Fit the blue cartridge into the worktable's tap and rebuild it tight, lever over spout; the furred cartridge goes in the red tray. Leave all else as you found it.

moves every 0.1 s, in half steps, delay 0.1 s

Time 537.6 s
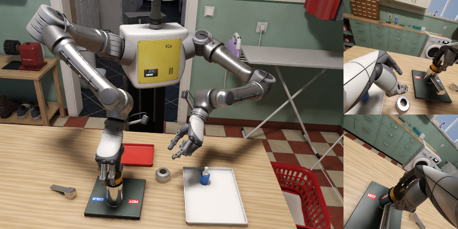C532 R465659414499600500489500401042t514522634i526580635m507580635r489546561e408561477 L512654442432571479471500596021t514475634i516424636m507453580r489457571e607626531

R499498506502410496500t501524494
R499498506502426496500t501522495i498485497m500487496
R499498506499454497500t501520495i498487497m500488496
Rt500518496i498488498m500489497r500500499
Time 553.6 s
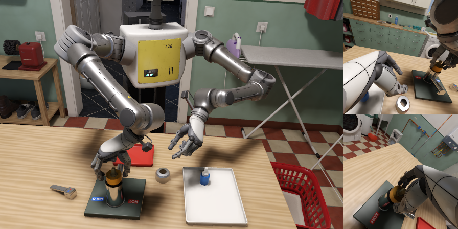C532 R465658414500600500400500500056t513515634i526587636m507587636r489543571e432574467 L512654441433571479470500596021t514475634i516424636m507453580r489457571e607626531

R501500503500578500500
R500498504500534500500
R500498504
hold
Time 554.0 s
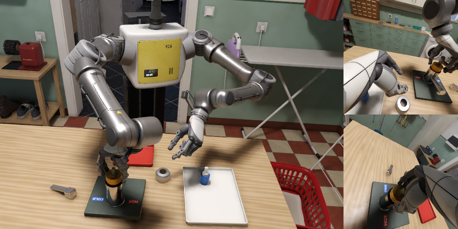C532 R465658413500600500415500553056t513515634i526587636m507587636r489543571e438583464 L512655441433571479470500596021t514475634i516424636m507453580r489457571e607626531

Rt500501500i500499500m500498500
Rt501504500i500495500m500495500
Rt501505500i500494500m500494500
R500498504500498500500i500494500m500494500
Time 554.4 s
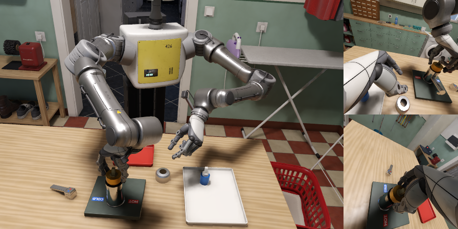C532 R465658413500600500415500553053t513516634i526586636m507585636r489543571e438583464 L512654441432571479470500596021t514475634i516424636m507453580r489457571e607626531

R500496504500494500500t501504500i499495500m500496500
R500496504500484500500t501514498i499493499m500493498r500500499
R501496503500472500500t503533491i498484496m499485494r500500497
R500496504500442500500t505544483i498478493m499479491e494468508
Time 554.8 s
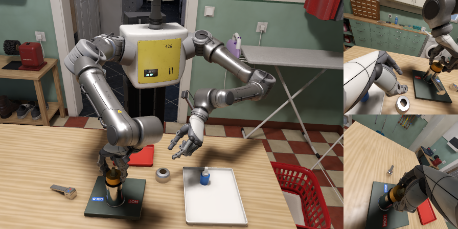C532 R465658413500600500412500548044t513520634i526580636m507580636r489543571e437582464 L512654441432571479471500596021t514475634i516424636m507453580r489457571e607626531

R498496504500408500500t504539486i498480494m499482493r500500497
R498494504500388500500t503536489i498480495m500482494r500500497
R498494504500386500500t502531491i498483496m500484495r500500497e450446523
R498494504501386498500t501525494i499486497m500488497r500500497
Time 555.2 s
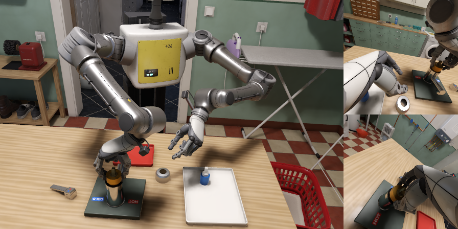C532 R465658414500600500400500492041t514522634i526579635m506579635r489543567e432572467 L512654442432571479471500596021t514475634i516424636m507453580r489457571e607626531

R500494504500386500500t501518496i499490498m500491498r500501497
R500494504500384500500t500513498i499493499m500493499r500501497
R500492504501384498500t500509499i499494499m500495499r500501497e406488531
R500494504501384498500t500508499i499495499m500495499r500501498e400500535
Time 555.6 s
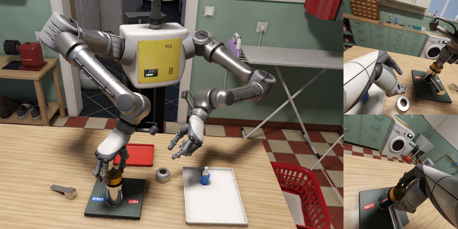C532 R465658414499600500438500422042t514521634i526579635m507579636r489544563e416564473 L512654441432571479471500596021t514475634i516424636m507453580r489457571e607626531

R499496506499386497500t500510498i499493499m500494498
R499496506499396497500t500513498i499491499m500492498r500502499
R499496506502408496500t500518497i499487498m499488497
R500496504502422496500t501524494i498483496m499484495
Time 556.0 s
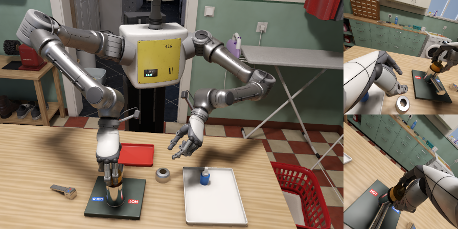C532 R465658414499600500514500401043t514522634i526581636m507581636r489546561e396566480 L512654441433571479471500596021t514475634i516424636m507453580r489457571e607626531

R501496503500452496500t500521494
R500496504499482497500t500518495i498486497m500487496
R500496504501498498500t500518496
Rt500518497
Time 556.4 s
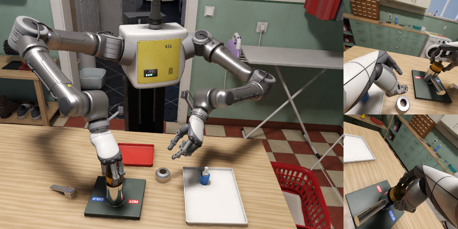C532 R465657414499600499550500413042t514522634i526580636m507580635r489547560e388571483 L512654441433571479470500596021t514475634i516424636m507453580r489457571e607626531

Rt500520496
R500496504t500520496e509498495
R500486504t500519496
R500472504t499518496
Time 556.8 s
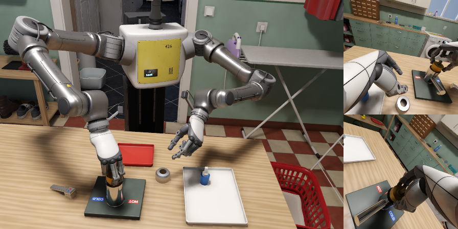C532 R465657414500600499550500413042t514522634i526580636m507580635r489547560e388571483 L512655441433571479471500596021t514475634i516424636m507453580r489457571e607626531

R499456506t499518496i499488498m500489497
R498444504t499518496i499489498m500491497
R495434502t499519496i499490498m500491498
R482432500t499519496 L498498499
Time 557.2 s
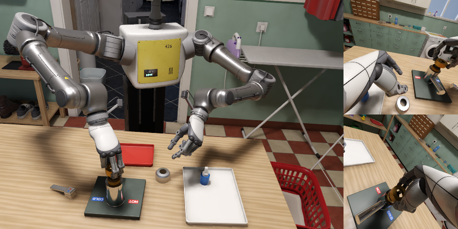C532 R465650414500600500549500413042t514521634i526579635m507579635r489547560e386569485 L512654442432571479471500596021t514475634i516424636m507453580r489457571e607626531

R449452505t499519496 L484490488500504500500
R415478507t499518496e449508538 L464480472500510500500
R395498508t499518496i499491498e441514545 L443470456500516500500
R397504507t499517497m500492498 L434466447498520499500
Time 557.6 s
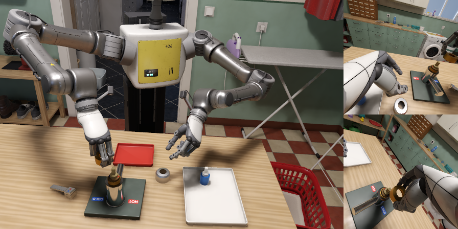C532 R455640414500600500549500413042t514521634i526579635m507579636r489547560e378568492 L509653439432571482474499596021t514475634i516424636m507453580r489457571e603625528

R426506507t499517497 L446470455497516501500
R460502505t499519496e478520514 L464478468499510502500
R487500505t499519496m499491497e484534501 L475482477499508502500
R491502505502498501500t499519496e478554499 L476484480499508502500
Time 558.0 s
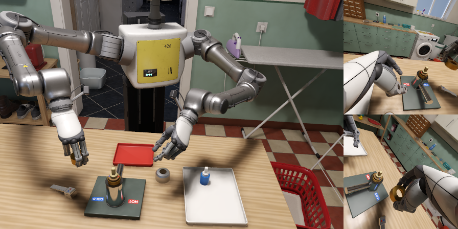C532 R438641415500600500549500413042t514520634i526579635m507579636r489547560e369572499 L497647429430571490485500599021t514475634i516424636m507453580r489457571e592621519

R478500505502500501500t499520496i498490498e475564502 L469482477499508502500
R477498502500502500500t499521495e480546504 L453474463498514499500
Rt500521495 L438468449498518499500
R501494503t499522495i499489498m500490497 L431474445500518500500
